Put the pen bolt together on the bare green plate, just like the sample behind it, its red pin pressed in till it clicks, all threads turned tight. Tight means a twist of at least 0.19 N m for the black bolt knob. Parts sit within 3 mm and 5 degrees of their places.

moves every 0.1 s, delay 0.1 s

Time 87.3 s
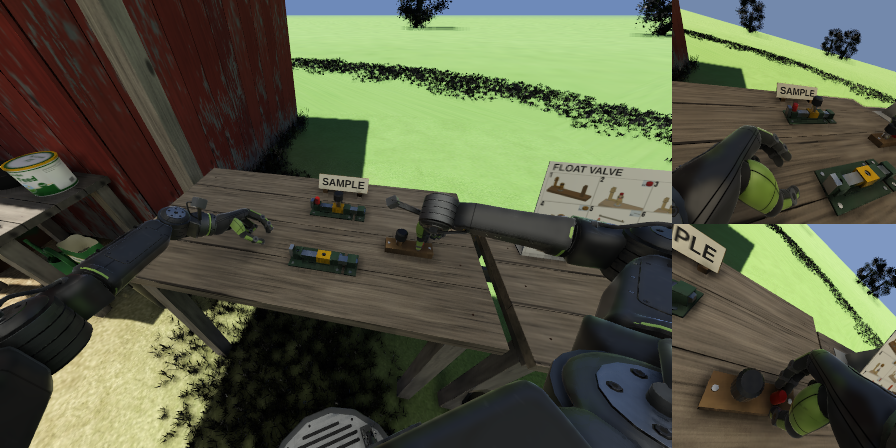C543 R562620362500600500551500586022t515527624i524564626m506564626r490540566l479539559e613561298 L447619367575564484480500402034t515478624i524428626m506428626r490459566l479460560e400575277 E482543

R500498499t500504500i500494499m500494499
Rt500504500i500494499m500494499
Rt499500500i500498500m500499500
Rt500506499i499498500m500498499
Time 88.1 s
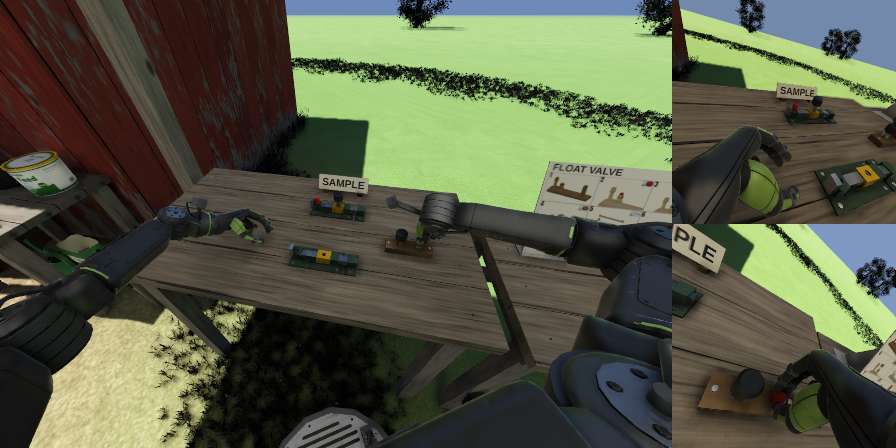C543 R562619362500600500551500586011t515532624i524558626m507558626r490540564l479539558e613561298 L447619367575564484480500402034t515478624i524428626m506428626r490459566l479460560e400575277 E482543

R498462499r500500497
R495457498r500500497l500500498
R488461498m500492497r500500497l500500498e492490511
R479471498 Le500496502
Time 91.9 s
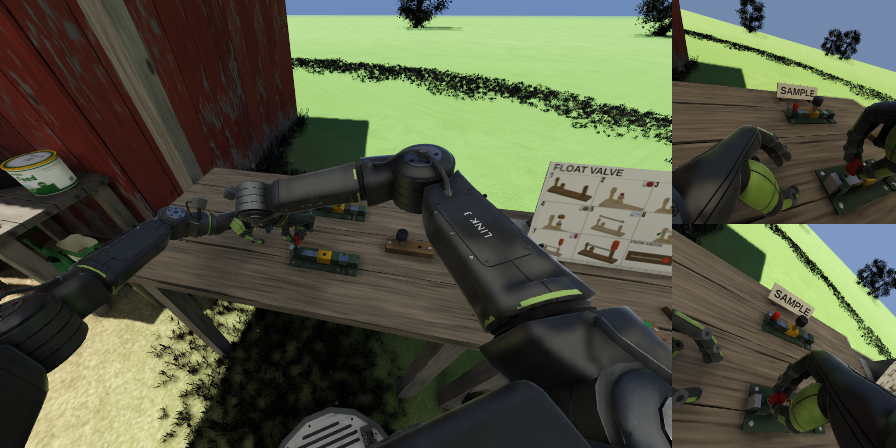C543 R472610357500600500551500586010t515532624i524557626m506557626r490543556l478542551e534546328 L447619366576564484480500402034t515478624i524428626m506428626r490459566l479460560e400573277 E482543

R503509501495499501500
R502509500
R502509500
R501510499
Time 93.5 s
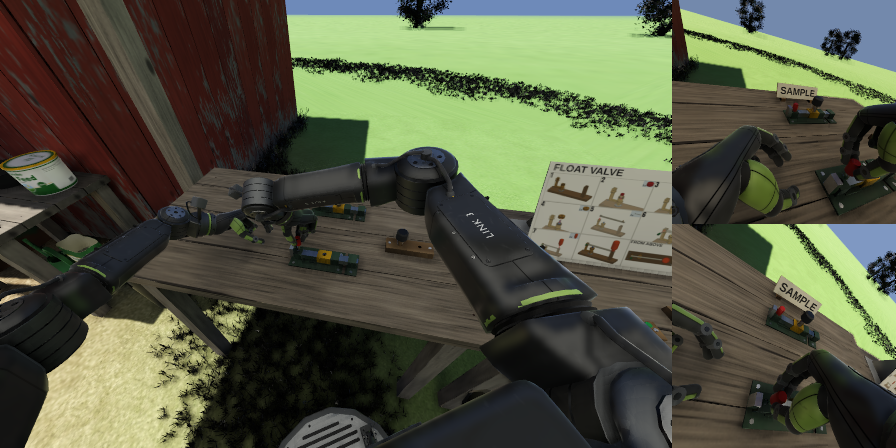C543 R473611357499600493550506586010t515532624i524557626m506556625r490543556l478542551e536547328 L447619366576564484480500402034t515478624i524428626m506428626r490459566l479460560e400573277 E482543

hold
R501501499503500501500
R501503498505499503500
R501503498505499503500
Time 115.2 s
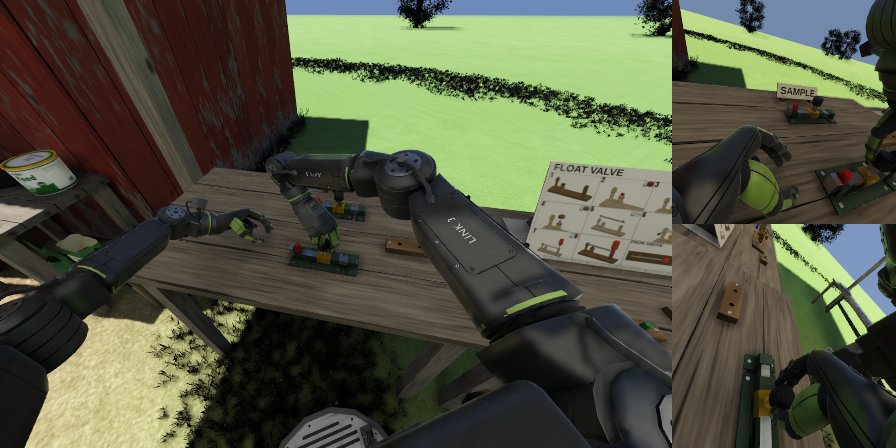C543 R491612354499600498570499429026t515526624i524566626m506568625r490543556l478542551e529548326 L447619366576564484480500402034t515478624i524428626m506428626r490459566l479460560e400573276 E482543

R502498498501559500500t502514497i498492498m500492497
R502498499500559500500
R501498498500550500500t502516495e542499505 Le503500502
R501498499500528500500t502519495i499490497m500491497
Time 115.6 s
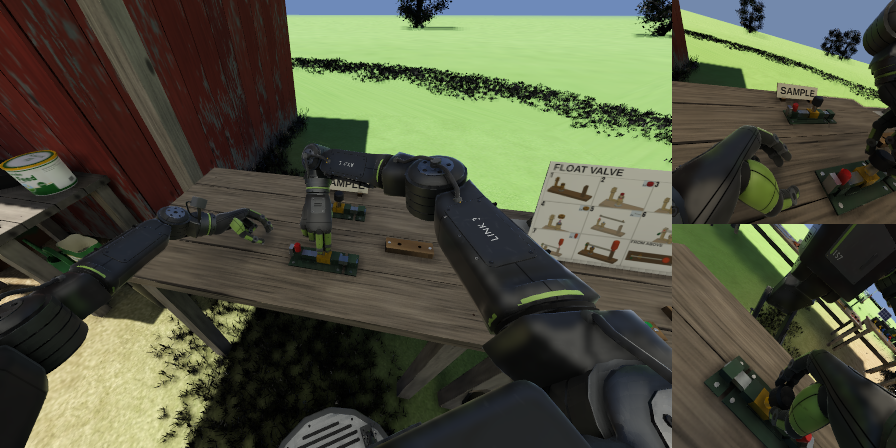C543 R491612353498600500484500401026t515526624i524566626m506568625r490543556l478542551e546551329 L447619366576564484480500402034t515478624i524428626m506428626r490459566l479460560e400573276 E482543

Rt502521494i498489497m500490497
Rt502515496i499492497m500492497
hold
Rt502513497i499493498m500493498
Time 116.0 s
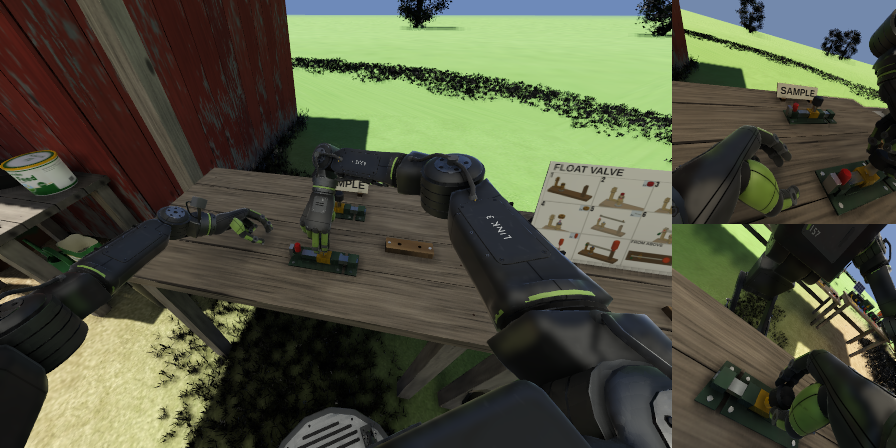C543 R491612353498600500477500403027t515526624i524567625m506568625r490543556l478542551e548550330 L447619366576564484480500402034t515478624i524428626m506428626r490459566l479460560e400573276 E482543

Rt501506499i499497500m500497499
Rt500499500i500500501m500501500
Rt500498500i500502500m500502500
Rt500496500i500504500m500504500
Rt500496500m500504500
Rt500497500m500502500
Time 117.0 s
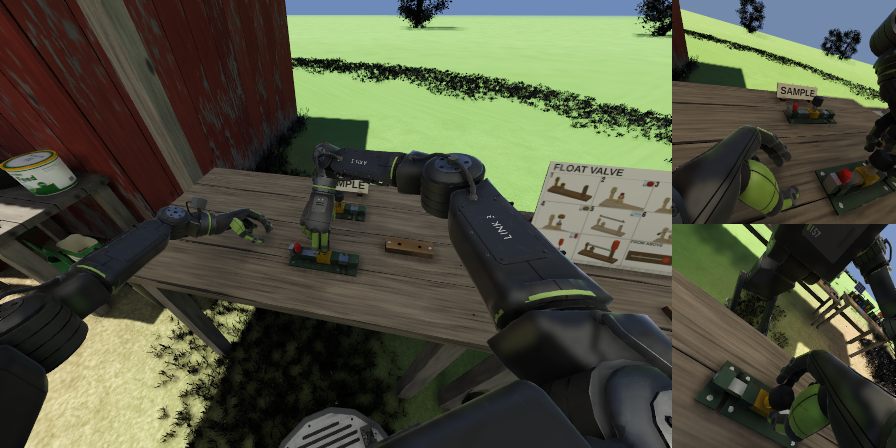C543 R492611354498600500480500402037t515521624i524573626m506573626r490541559l478541554e548550330 L447619366576564484480500402034t515478624i524428626m506428626r490459566l479460560e400573276 E482543

R499500499500444500500r500500504l500500503
R498499499500440500500r500500502l500500502
R499497498500440500500r500500502
R501498499500441500500
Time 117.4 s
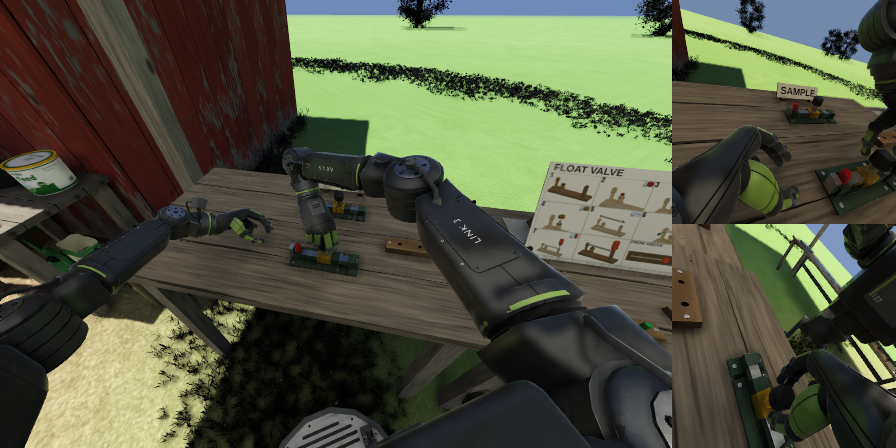C543 R491612354497600498556500417037t515521624i524573625m506573626r490541564l478540558e532550327 L447619366576564484480500402034t515478624i524428626m506428626r490459566l479460560e400573276 E482543

R501499499501441499500r500500502l500500501e493483497
R501499499501441500500r500500501
R500498499500441500500
R500499499500441500500
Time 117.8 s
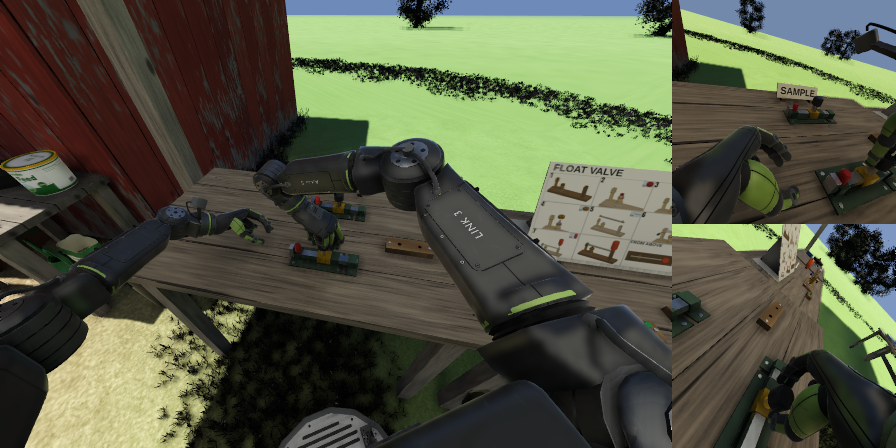C543 R491612354500600498600500502037t515521624i524573625m506573626r490540566l478540559e532541327 L447619366576564484480500402034t515478624i524428626m506428626r490459566l479460560e400573277 E482543

R500499499500441500500
R501499499500442500500
R500499498500442500500e532481500
R500499498500441500500
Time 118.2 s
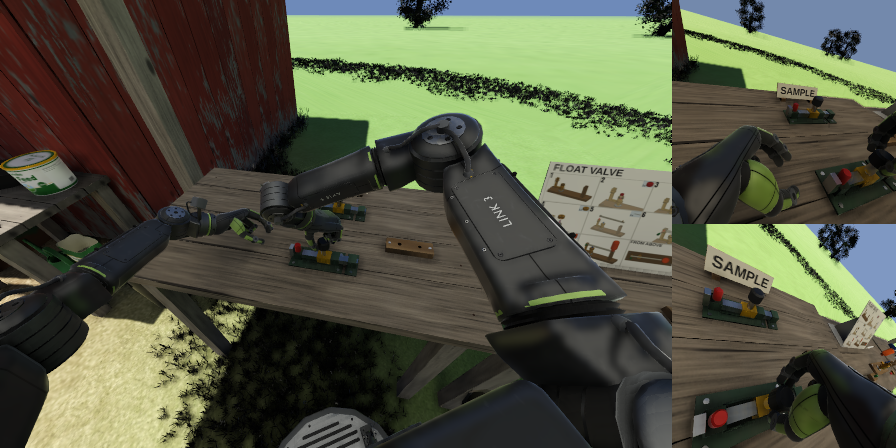C543 R491612354502600499571499571037t515521624i524573625m506573626r490540566l478540559e540535327 L447619366576564484480500402034t515478624i524428626m506428626r490459566l479460560e400573277 E482543

R500499498500441500500
R501499497500441500500
R501499497500441500500e550496493
R501499498500442500500t500502500i500499500m500497500
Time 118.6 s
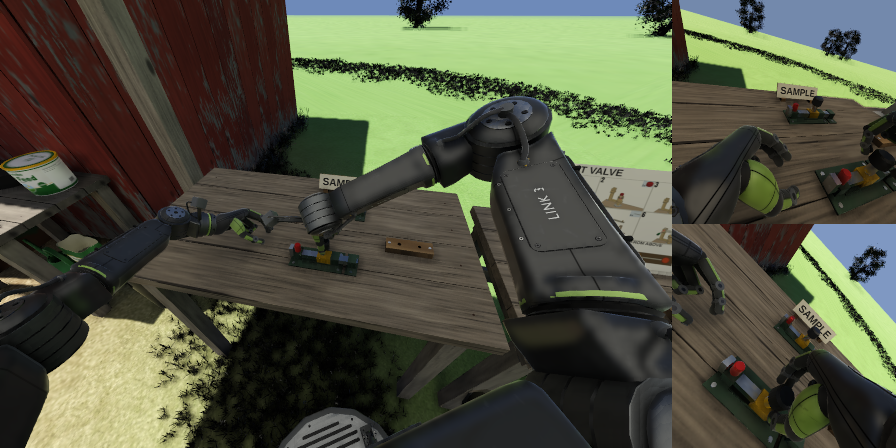C543 R490612353503600501490499600037t515521624i524573625m506573626r490540566l478540559e558530326 L447619366576564484480500402034t515478624i524428626m506428626r490459566l479460560e400573277 E482543

R501499499500449500500t500505500i500496500m500495500
R502498500500459501500m500495500
R501499499499465501500t500504500i500496500m500499500e511489493
R500499499499471500500t499500500i499500500m500499499
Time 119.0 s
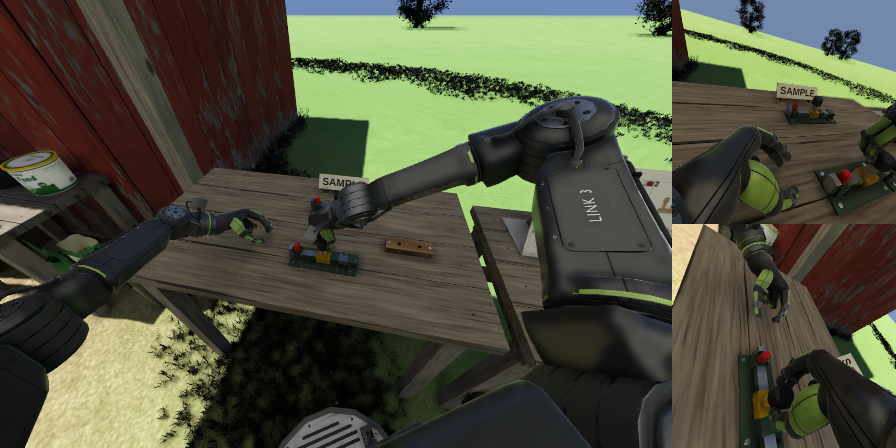C543 R491612353502600503428499569030t515524624i524570625m506569626r490540566l478540559e574529323 L447619366576564484480500402034t515478624i524428626m506428626r490459566l479460560e400573277 E482543

R499498499500483500500t500508498i499496499m500495498r500500499l501500499
R499498499501494501500t501516496i499492498m500491497r500500497l501500497
Rt502519495i499491498m500490497e503506501
R500499498500503500500t502519494m500490497r500500497e506510502
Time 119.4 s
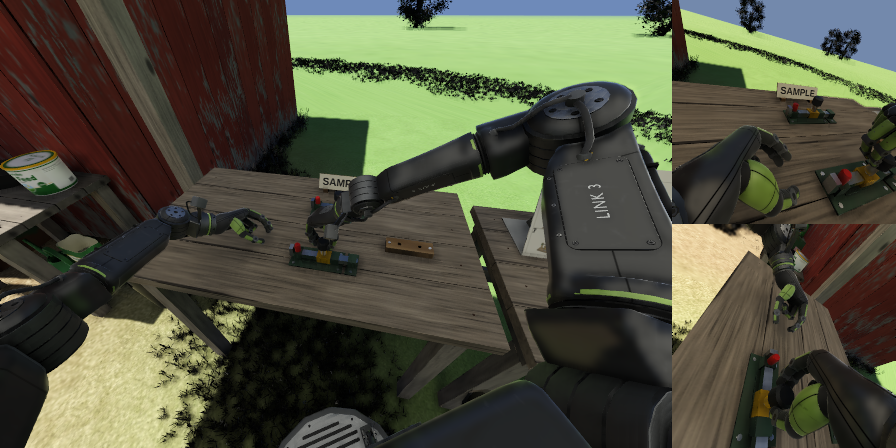C543 R491612353501600503415499552027t515526624i524568625m506568625r490540564l479540557e574525321 L447619366576564484480500402034t515478624i524428626m506428626r490459566l479460560e400573277 E482543

R500499498500516499500t501519494i499492498r500500497l500500498e506521505
R499499499500530500500i499491498m499489496l500500498e503531508
R500499500500538500500t502521494i499490498m499488496r500500497l500501498
R500499500500546500500r500500497l500501498
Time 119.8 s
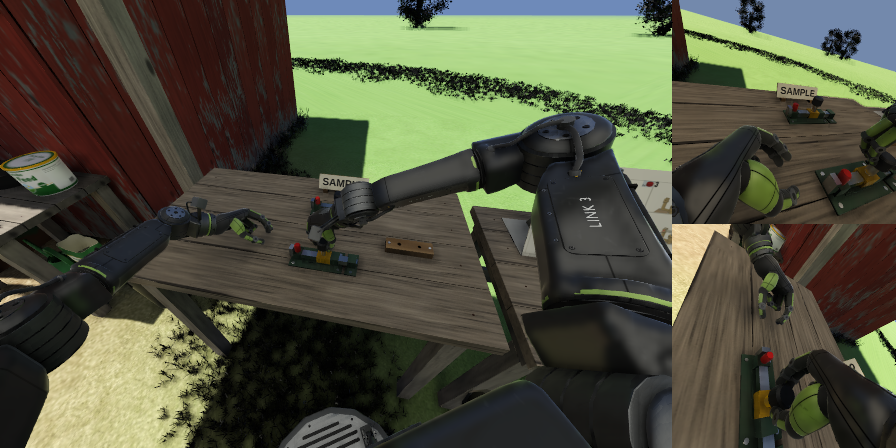C543 R491612353502600502434500575026t514527624i524568625m506568625r490540561l479540555e577533323 L447619366575564484480500402034t515478624i524428626m506428626r490459566l479460560e400573277 E482543

R499499500501554500500l500501498
R499499501501559500500t503522493r500501497l500501498
R500499501500560499500
R500499500500560499500e445505505
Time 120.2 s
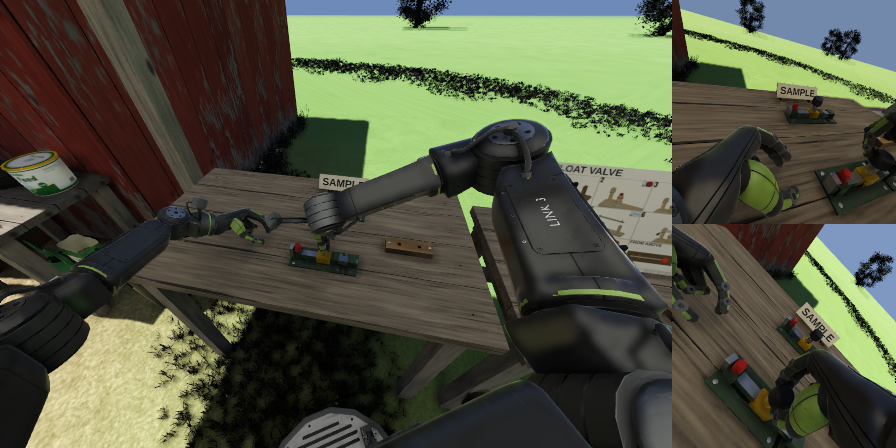C543 R491612354502600501507499600026t514527624i524567625m506568625r491541558l478541552e563537327 L447619366576564484480500402034t515478624i524428626m506428626r490459566l479460560e400573277 E482543

R500499500500559499500r499501499l500501499
R501499500500559499500e453506498
R502499500500560500500e457505496
R502499500501560500500t504522493r500502499
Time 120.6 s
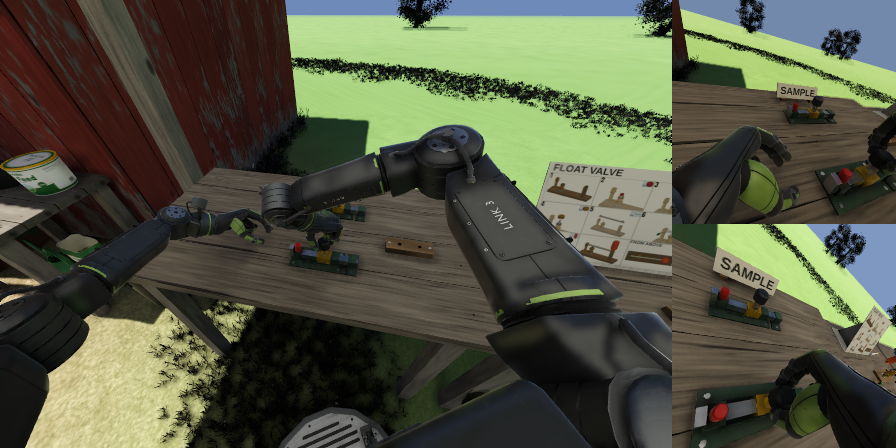C543 R491612354502600498587499549026t514527624i524567625m506568625r490542556l478542551e538539328 L447619366576564484480500402034t515478624i524428626m506428626r490459566l479460560e400573277 E482543

R502499500500559500500e470513496
R502499499500559500500
R502499499500559500500e483517497
R502499499500559500500
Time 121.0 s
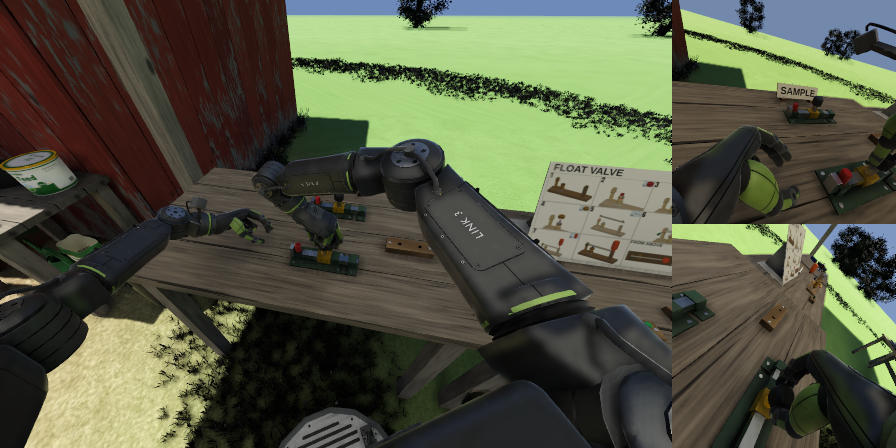C543 R491612354500600497593499463026t515527624i524568625m506568625r490543556l478542551e529545326 L447619366576564484480500402034t515478624i524428626m506428626r490459566l479460560e400573277 E482543

R502499499501559500500
R502498499501559500500
R502499499500559500500t503519494i498491497m500490496
R502499498500559500500t502516496i498493498m500491497
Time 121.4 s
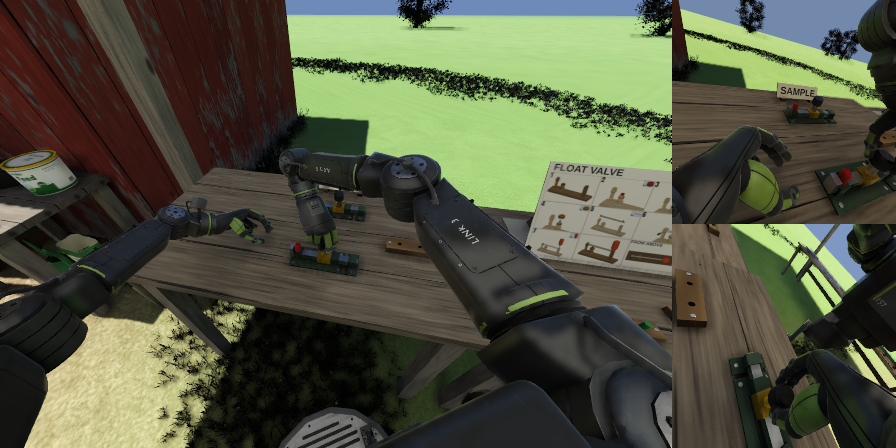C543 R491612354498600499542500409026t515527624i524568625m506568625r490543556l478542551e531550327 L447619366576564484480500402034t515478624i524428626m506428626r490459566l479460560e400573276 E482543

R502498498501556500500t502518495i498491498m500490497e549499507
R502498498500537501500t502521494i499490497m500489496
R501498499500515501500t503522493
hold
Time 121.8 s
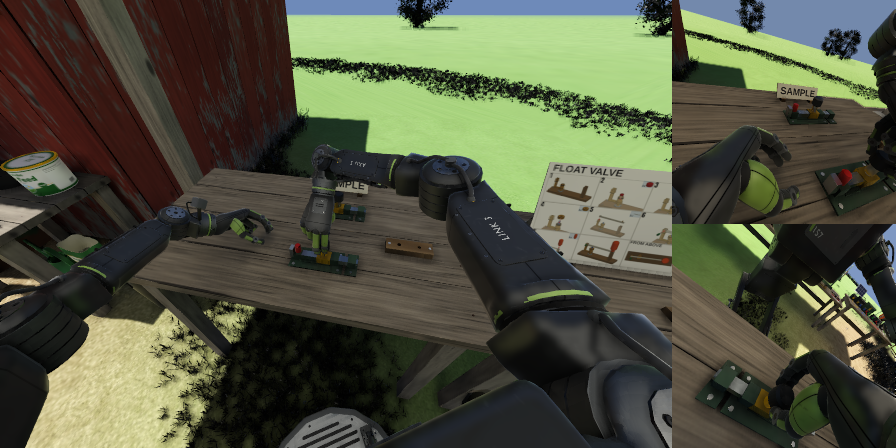C543 R491612353497600500477499403026t515527624i524567625m506568625r490543556l478542551e548551329 L447619366576564484480500402034t515478624i524428626m506428626r490459566l479460560e400573276 E482543

R500498498
hold
Rt502516496i498493498m499491497
Rt502515496m499492497
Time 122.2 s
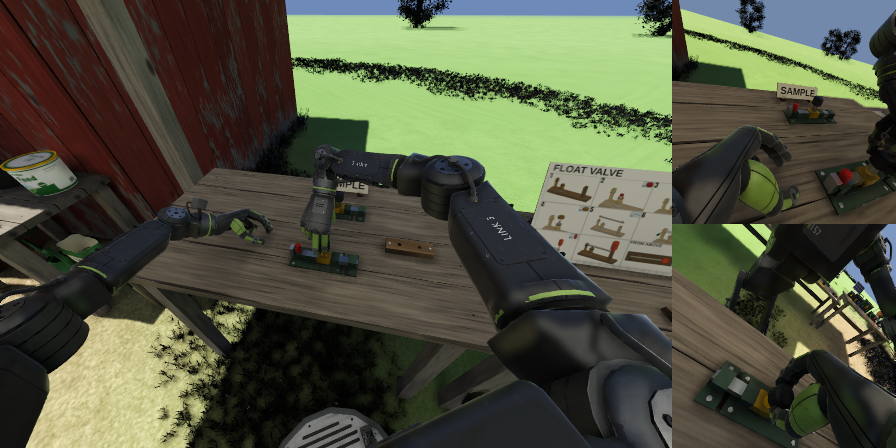C543 R491612353497600500477499403026t515527624i524568625m506568625r490543556l478542551e549551330 L447619366576564484480500402034t515478624i524428626m506428626r490459566l479460560e400573276 E482543

hold
hold
R501498498
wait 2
Rt502512497i500495499m500494498
Rt501505499i500498499m500498499
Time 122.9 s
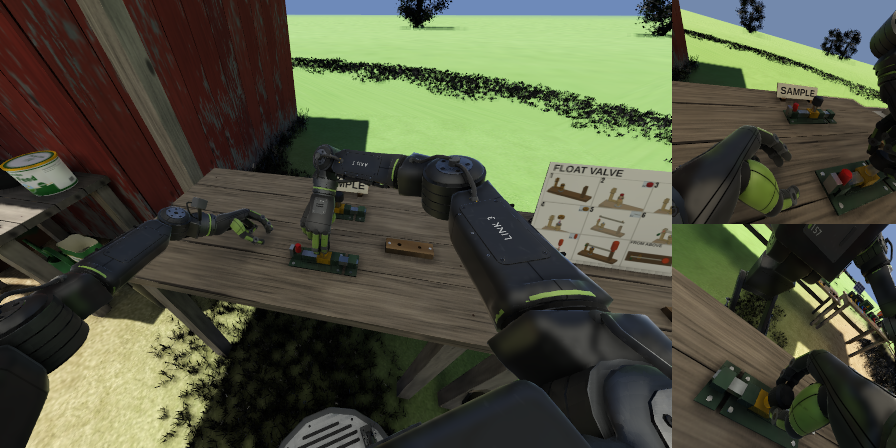C543 R491612353497600500477500403028t515525624i523568625m506569625r490543556l478542551e549551329 L447619366576564484480500402034t515478624i524428626m506428626r490459566l479460560e400573276 E482543

Rt500499500i500501500m500501500
Rt500497500i500503500m500503500
R501498499t500496500i500504500m500504500
R501498499
Ri500501500r500499502l500499501
Rr500498504l500499502
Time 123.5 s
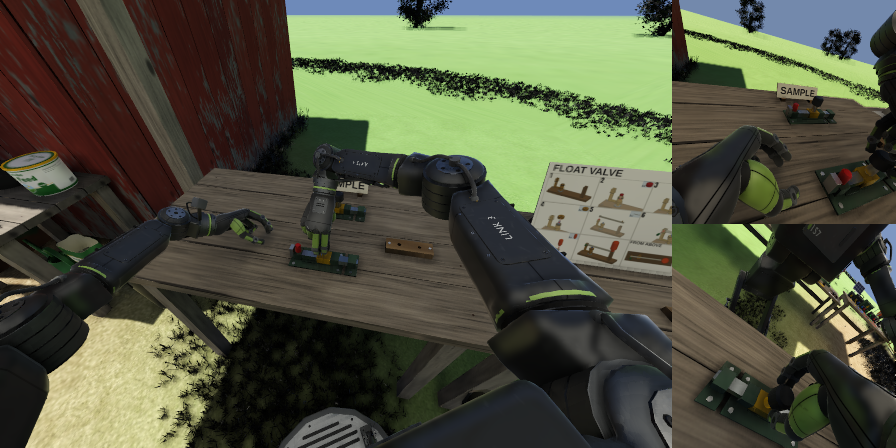C543 R492612353497600500477500403036t515522624i523572625m506573625r490543556l478542551e549551330 L447619366576564484480500402034t515478624i524428626m506428626r490459566l479460560e400573277 E482543

R500499499500497500500r500496505l501498505
R501500499501478500500i500501500r500498506l500499503
R501500499501455500500r500500504l501498505
R499499499500443500500m501500500r500501503
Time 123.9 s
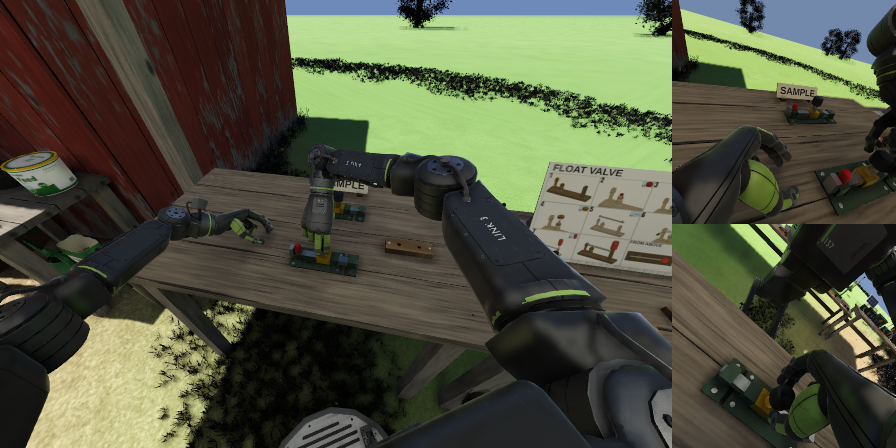C543 R492612354497600500509500400036t515521624i523573625m506573625r490540563l478540556e540551329 L447619366575564484480500402034t515478624i524428626m506428626r490459566l479460560e400573276 E482543

R499499499500441499500r500500502
R499498498500440499500r500500502l500500502
R500498498500440499500r500500502
R501499499500440500500e496481497
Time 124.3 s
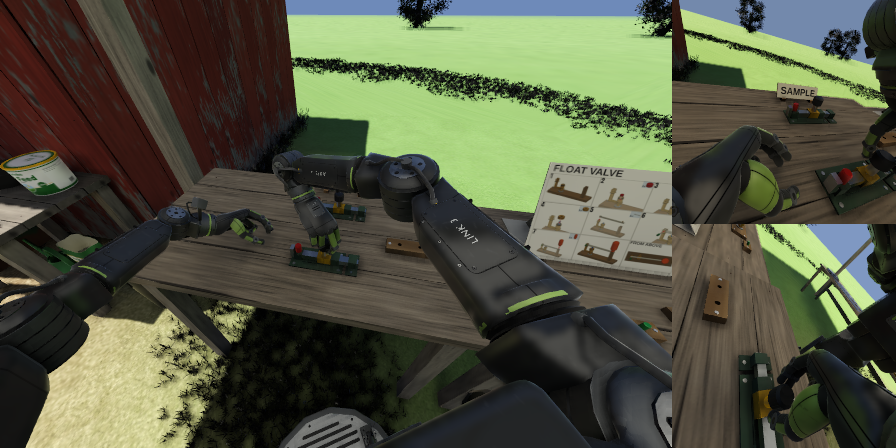C543 R491612354499600498583500444037t515521624i523573625m507573625r490540565l479539559e530548327 L447619366576564484480500402034t515478624i524428626m506428626r490459566l479460560e400573277 E482543

R501499500500441500500
R501499499500441500500
R500499499500442500500
R500499499500442500500
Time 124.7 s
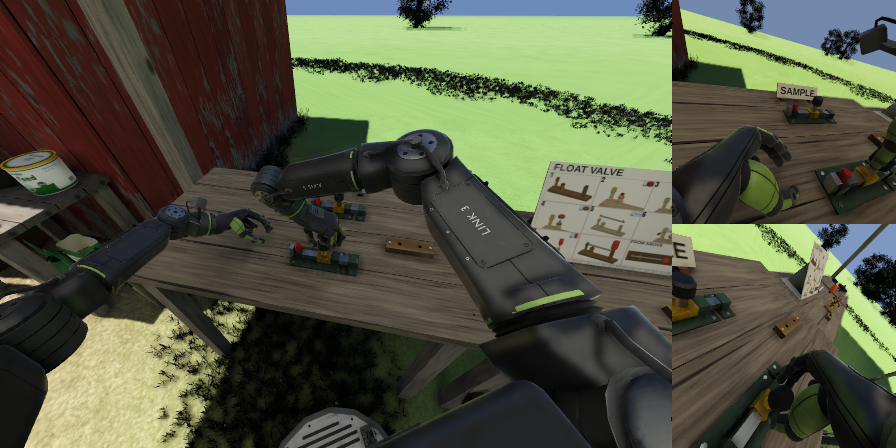C543 R491611354501600498598500518037t515521624i523573625m507573625r490541566l478539560e532540327 L447619366576564484480500402034t515478624i524428626m506428626r490459566l479460560e400573277 E482543

R500499498500442500500
R500499498500441500500
R500499498500441500500
R501499498500441500500e545487497
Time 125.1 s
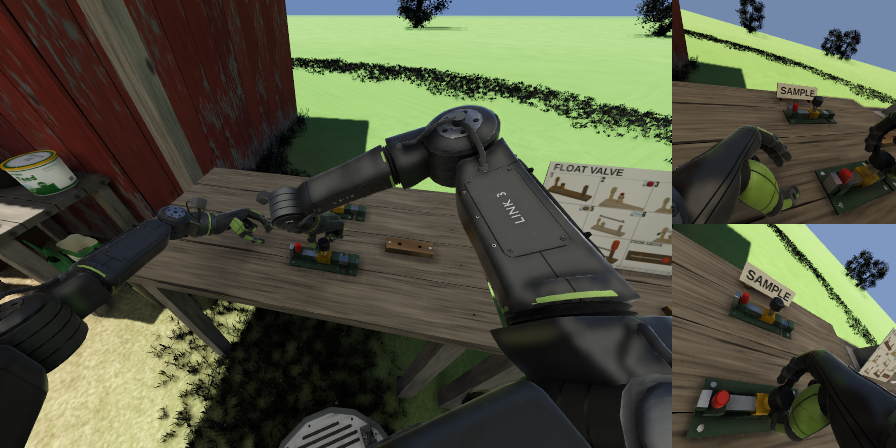C543 R491612354503600500540499592037t515521624i523573625m507573625r490541566l478539560e549531327 L447619366576564484480500402034t515478624i524428626m506428626r490459566l479460560e400573277 E482543

R501499498500442500500
R501499498500441500500
R501499498499442500500t500504500i500497501m500495500
R502498498500451501500t500505500i500496501e534499491
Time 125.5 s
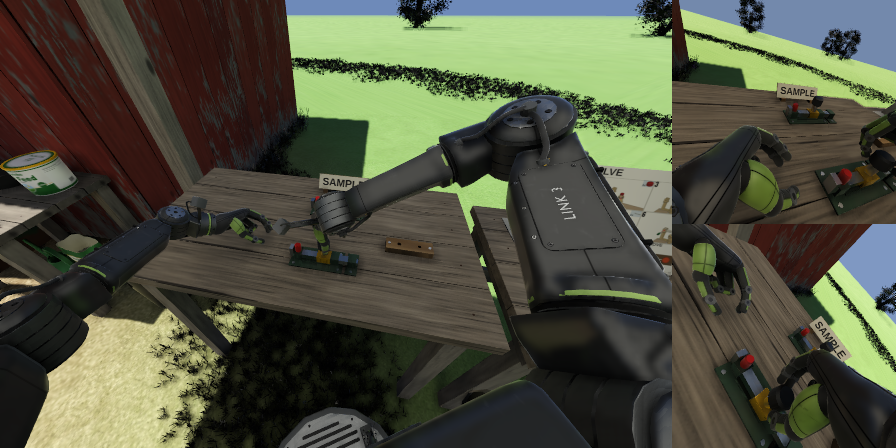C543 R491612353503600502465499594036t515521624i523573625m507573625r490541566l478539560e564529325 L447619366576564484480500402034t515478624i524428626m506428626r490459566l479460560e400573277 E482543

R501498499500461501500i500496500m500494500
R500499499499466501500t500504500i500494499m500499499e507488494
R500499499499473501500t500503499i500497499m500498499
R499498500501485501500t500511497i499493499m499495498r500500498l501500498
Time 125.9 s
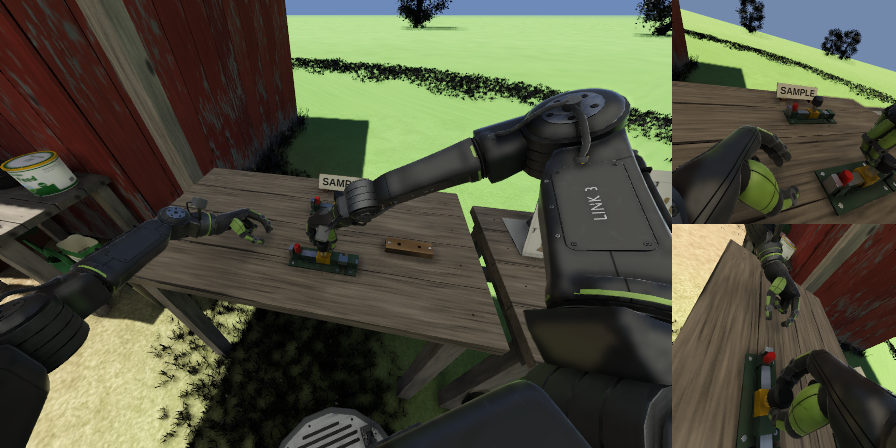C543 R491612353501600502419500559029t516525625i524569625m507569625r490541566l478539560e574527322 L447619366576564484480500402034t515478624i524428626m506428626r490459566l479460560e400573277 E482543

Rt501516495i499492498m499492497r500500497
R500499499t501516496l501500497e502506501
R500499498499506500500i499492498m500492498r500500497e506512502
R500499497499520499500r500500497l501500497e508524505
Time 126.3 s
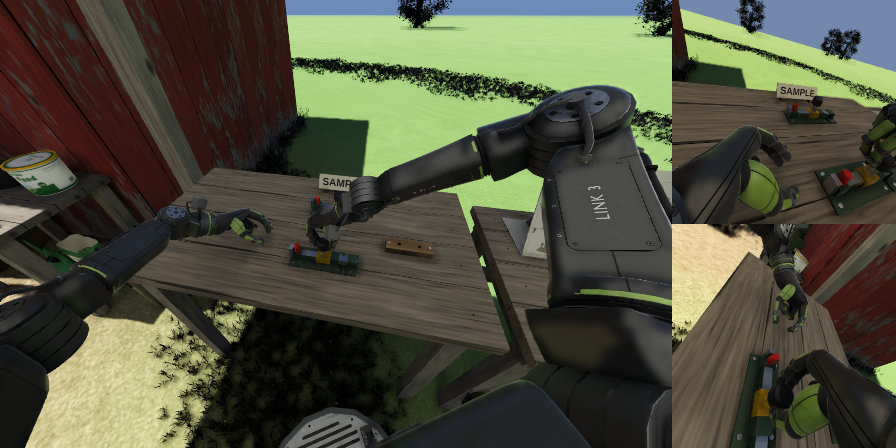C543 R491612353501600503415499553027t516526624i524568625m506568625r490540563l479539557e575525321 L447619366576564484480500402034t515478624i524428626m506428626r490459566l479460560e400573277 E482543

R500499499500532499500r500500497e503532508
R500499500501539500500t502517495i499491498m500491497r500500497l500500498
R500499500501548500500t502520494i499490497m500490496r500500497l500500498
R499499500501555500500t502517495i499491498m500491497l500500498
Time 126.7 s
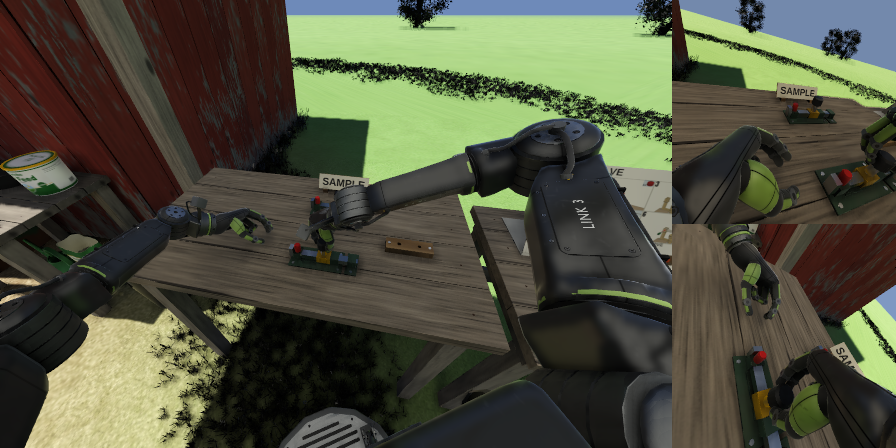C543 R491612353502600502450499586026t515526624i524568625m506568625r490540560l479539554e576535324 L447619366575564484480500402034t515478624i524428626m506428626r490459566l479460560e399573277 E482543

R499499500500559500500t502516496m500492497r500501498l500501498
R500499501500560499500t502519495i499491498m500491497
R500499501500560499500t503521494i499490498m500490497r499501499e445502504
R500499500500560499500t503522493i498489497m499490496r499501499l500501499
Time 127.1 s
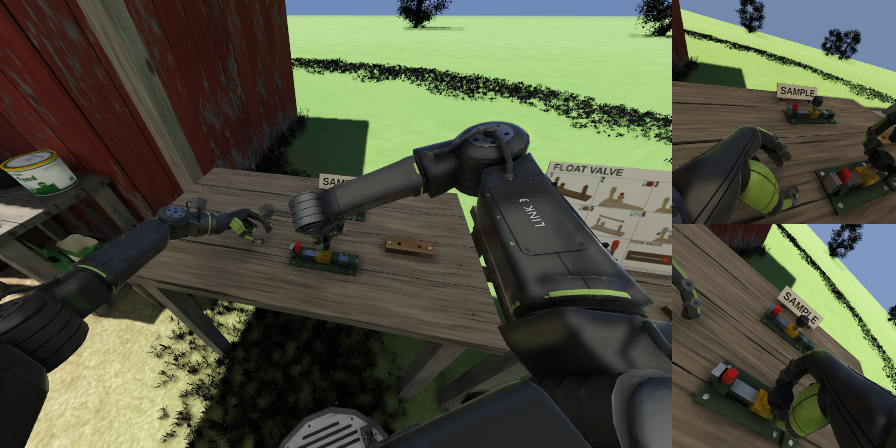C543 R491612354502600500533500594026t514526624i524567625m506568625r491541557l479540552e557538328 L447619366576564484480500402034t515478624i524428626m506428626r490459566l479460560e400573277 E482543

R501499500500560499500e454506498
R501499500500559500500m499489496r500501499l500501499e460506496
R502499500501559500500
R502499499500559499500e471512495
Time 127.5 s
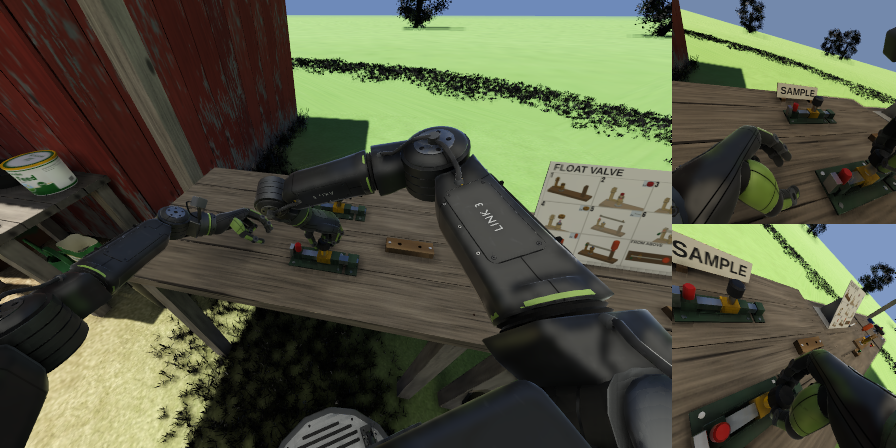C543 R491612354501600498594500535026t514526624i523567625m506567625r490542556l478541551e538539328 L447619366576564484480500402034t515478624i524428626m506428626r490459566l479460560e400573277 E482543

R502499499500559500500
R502498500501559500500
R503498499500559500500
R503499499500559500500
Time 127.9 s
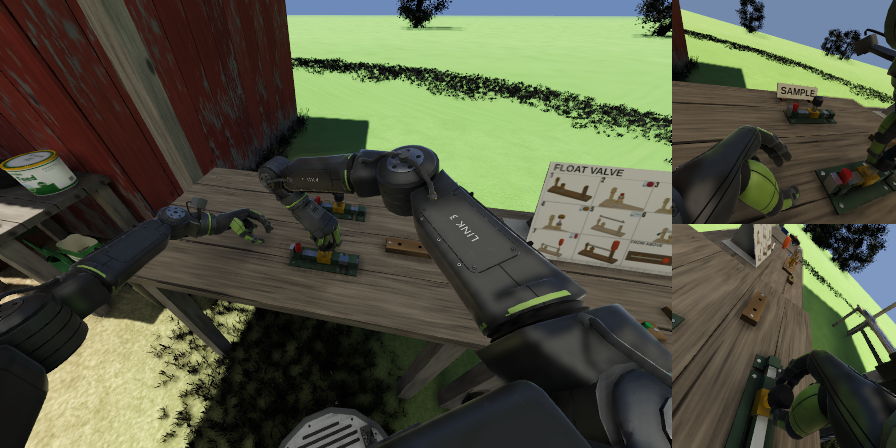C543 R491612354500600498586499450026t514526624i523567625m506567625r490542556l478541551e529546326 L447619366576564484480500402034t515478624i524428626m506428626r490459566l479460560e400573277 E482543

R503499499501559500500
R503498498501559500500e529505507
R503498498501559500500
R502498499500554501500
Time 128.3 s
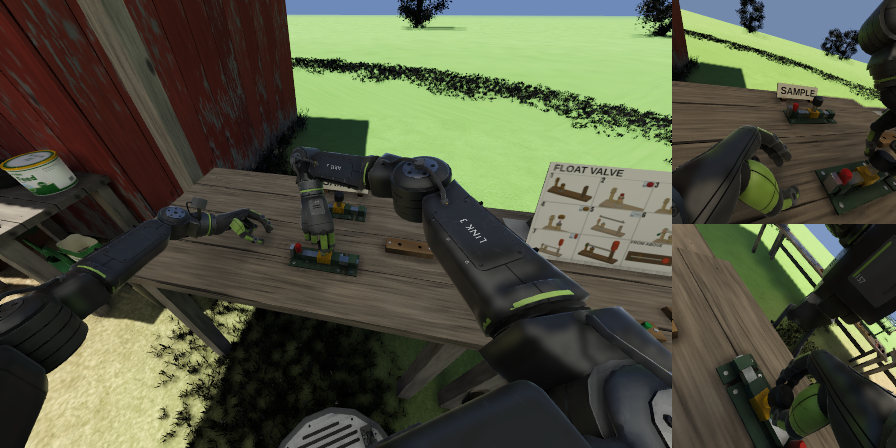C543 R492612353498600499517500401026t514526624i523567625m506567625r490542556l478541551e536551328 L447619366576564484480500402034t515478624i524428626m506428626r490459566l479460560e400573276 E482543

R502498499500533501500
hold
Rt505522493r500501499
hold
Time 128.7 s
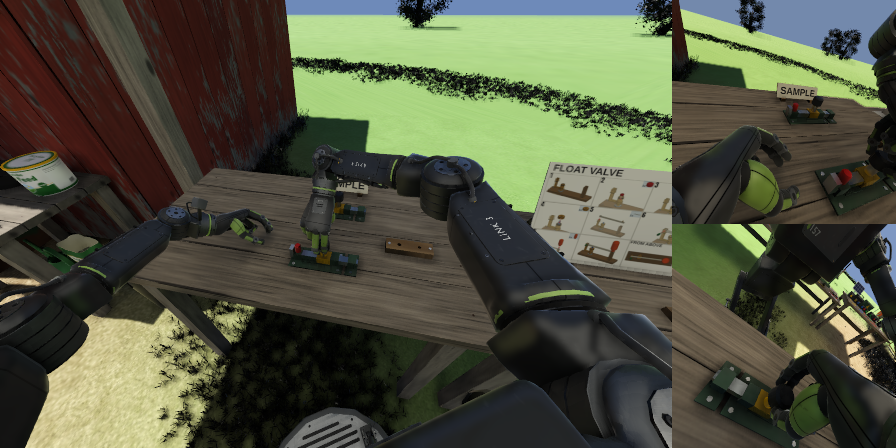C543 R491613353498600500477499403026t514526624i523567625m505567625r490542556l478541551e548552329 L447619366576564484480500402034t515478624i524428626m506428626r490459566l479460560e400573276 E482543

Rt504516496i499492498m500493497r500501500
Rt500505499i500498499m500498499r500499500
Rt499499500i500501500m500501500
Rt499497500i500503500m500503500
Rt500496500i500504500m500504500
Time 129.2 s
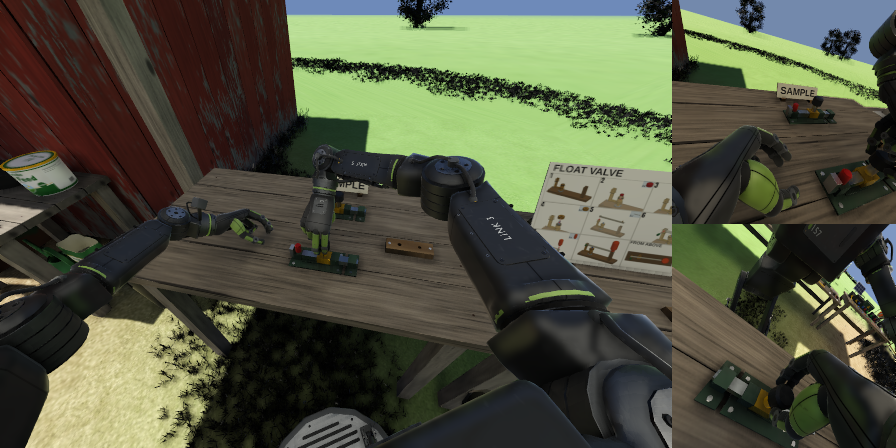C543 R492612353497600500477500403030t514524624i523569625m505570626r490542556l478541551e549551330 L447619366576564484480500402034t515478624i524428626m506428626r490459566l479460560e400573276 E482543

hold
Rm500502500r500500501l500500501
Rr500499504l500499503
R500499498500495500500t501499500m501500500l501497504
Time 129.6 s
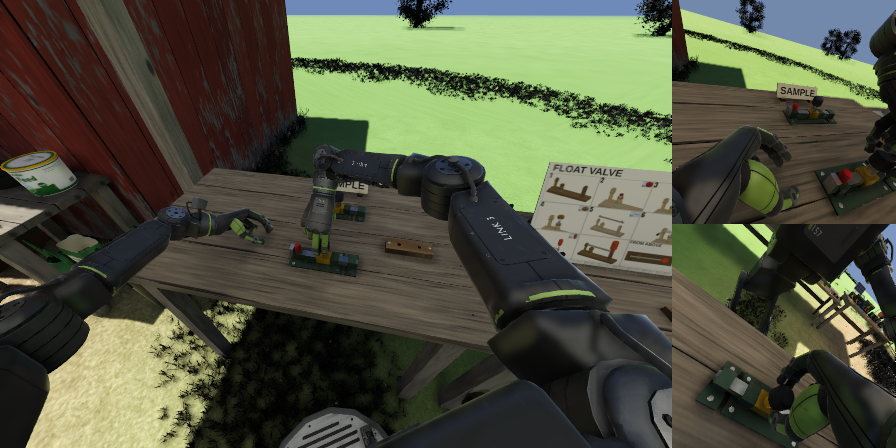C543 R492612353497600500477500403036t514522624i524572625m505573625r490542556l478541551e549551330 L447619366576564484480500402034t515478624i524428626m506428626r490459566l479460560e400573277 E482543

R500499499500474500500m501500500r500499507l501498505
R500500499501452500500l500499503
R499499498500442500500r500500504l500500502
R499498499500440500500r500500502l500500502
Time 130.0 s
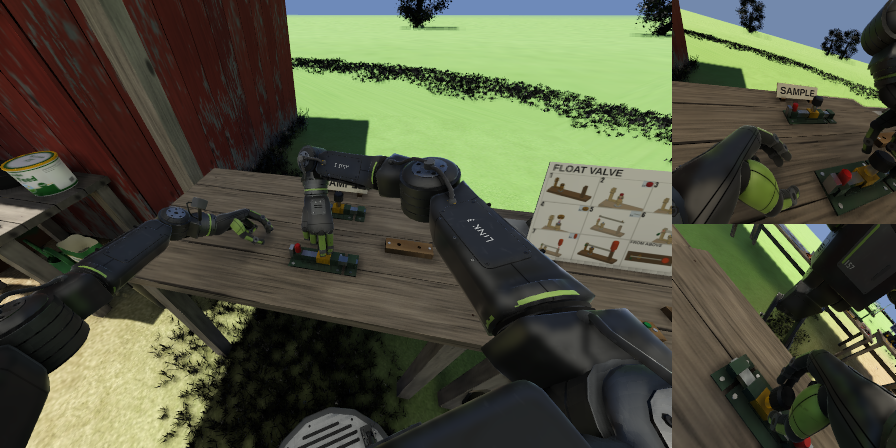C543 R492613354497600500524500403037t515521624i524572625m506573625r490540564l478539556e539552329 L447619366576564484480500402034t515478624i524428626m506428626r490459566l479460560e400573276 E482543

R500498499500440500500r500500502
R501499499500440499500l501500502e485484495
R501499499500441499500
R500498499500441500500
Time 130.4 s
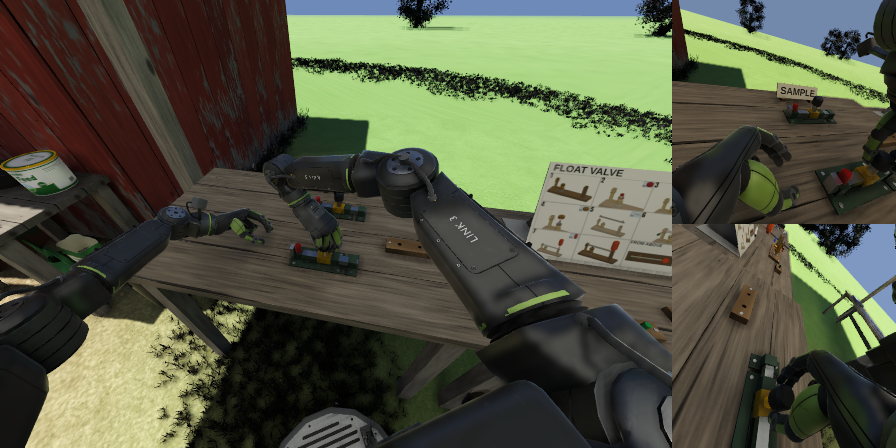C543 R492612354500600498590499457037t515521624i524572625m506573625r490540566l479539559e529547327 L447619366576564484480500402034t515478624i524428626m506428626r490459566l479460560e400573276 E482543

R500498499500441500500l500500501
R500499499500441500500
R500500499500442500500
R500499498500441500500
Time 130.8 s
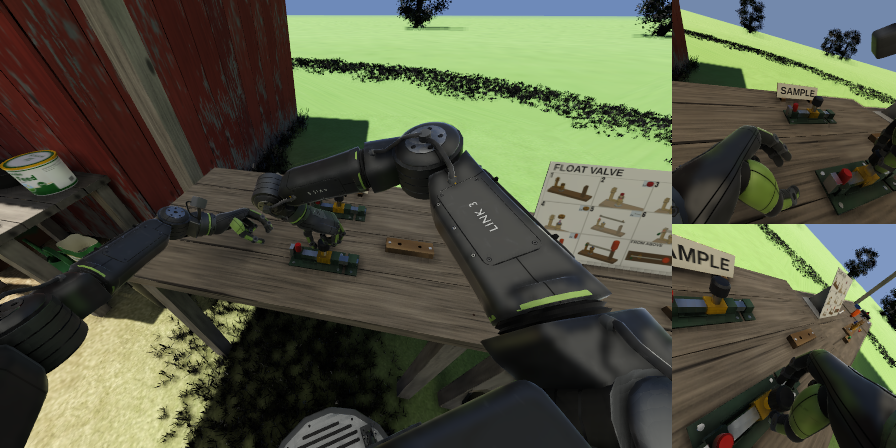C543 R491612354502600499585499552037t515521624i524572625m506573625r490540566l479539560e538536327 L447619366576564484480500402034t515478624i524428626m506428626r490459566l479460560e400573277 E482543

R501499498500441500500
R501499498500441500500
R500499497500441500500e545489497
R500499497500441500500
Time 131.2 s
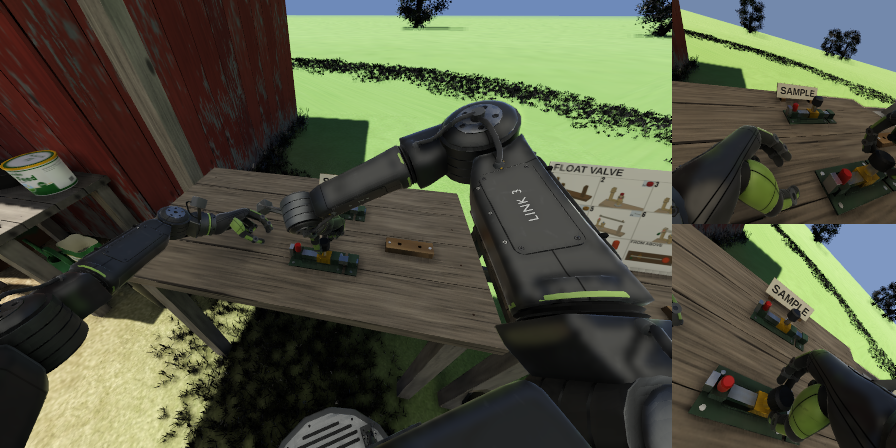C543 R491612354503600500525499597037t515521624i524572625m506573625r490540566l479539560e550531327 L447619366576564484480500402034t515478624i524428626m506428626r490459566l479460560e400573277 E482543

R501499498499442500500
R502499499499444500500t500504500i500495500m500495500e545501491
R501498499500453501500
R501499499500462501500t500504500i500495500m500495500e518495493
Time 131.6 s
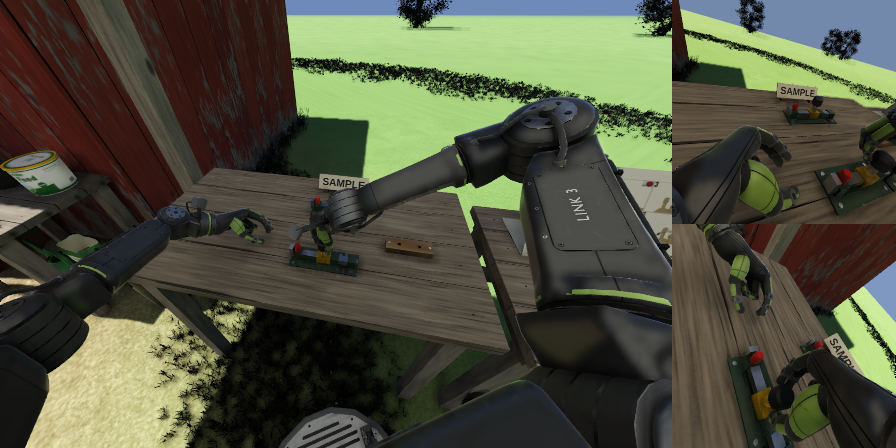C543 R491612353503600502444500583033t515523624i524570625m506570626r490540566l479539560e570529324 L447619366576564484480500402034t515478624i524428626m506428626r490459566l479460560e400573277 E482543

R501500499499466501500t500504500i501500500m500500499e504484493
R500499499500475501500i500497499m500498499
R499498499501488501500t501511497i499492498m500494498r500500498l500501498
Rt502519495i498488497m500489497r500500497l501500497e501504501
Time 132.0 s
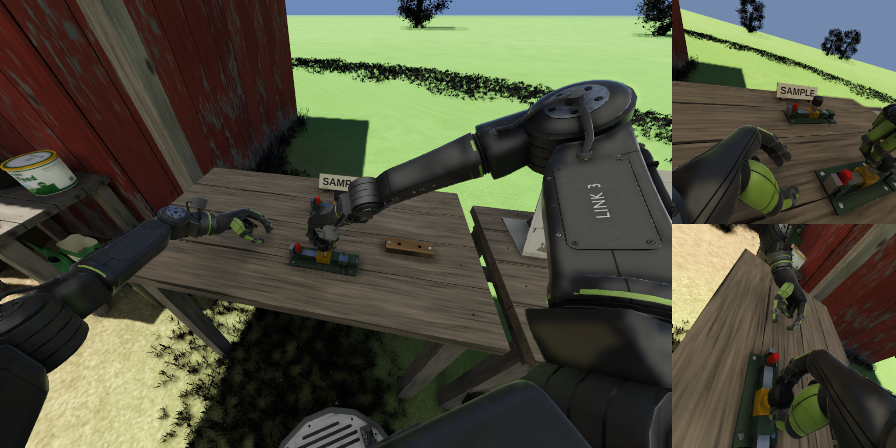C543 R491612353501600503415499552028t515525624i524568625m506568625r490540566l479539559e574524321 L447619366576564484480500402034t515478624i524428626m506428626r490459566l479460560e400573277 E482543

R500498499500500500500t502521493m500489496l501500497e503508502
R500499499499508500500t501518495m500490497r500500497l501500497e506514503
R500499498500523499500t501515496i499492498m499492498r500500497e506526506
R500499499500534500500l500500498e502531508
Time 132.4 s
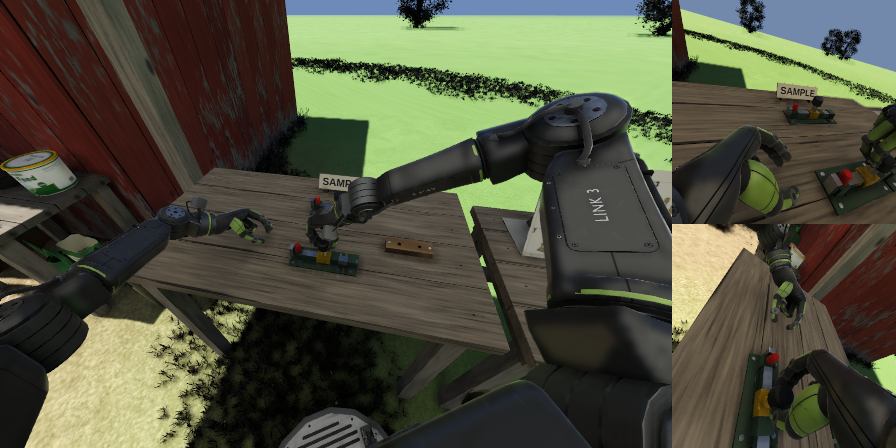C543 R491612353502600502423500564026t514526624i524567625m506567625r490540562l479539555e577531322 L447619366576564484480500402034t515478624i524428626m506428626r490459566l479460560e400573277 E482543

R500499500501541500500t503518495i499490498m499490497r500500497l500500498
R500499500500550500500t503520494i498489497m500489496l500500498
R499499500500556500500t502515496i499491498m500492497r500501497l500501498
R499499500501559499500t502516496m500492497l500501498
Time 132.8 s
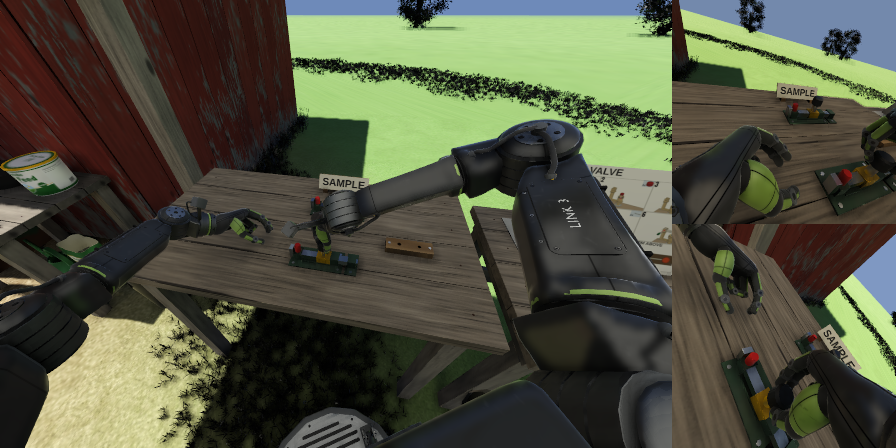C543 R491612353502600501483500599026t515526624i524567625m506567625r491540559l479540553e567537327 L447619366576564484480500402034t515478624i524428626m506428626r490459566l479460560e400573277 E482543

R500499500501560499500t502519495i499491498m500491497
R500499500500559499500t503521494i498490497m500490496r499501499l500501499e446503503
R501498500500559500500t503522493r499501499
R501499500500560499500l500501499e455505497
